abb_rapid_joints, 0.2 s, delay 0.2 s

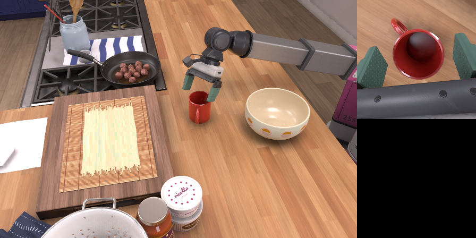R joints 43 107 179 206 18 -83 144, 675 -616 118, 51 -5 -86, -10 -99 -1, 94. Camera 1426 -164 792, -60 -43 -67, -57 82 -2
MoveAbsJ [43.4,107.4,179.3,206.3,18.4,-82.7,144.4], vmax, fine, tool0;
g_MoveTo 94.0;

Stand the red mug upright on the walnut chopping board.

MoveAbsJ [43.4,104.7,173.4,200.0,18.5,-80.1,143.5], vmax, fine, tool0;
g_MoveTo 93.7;
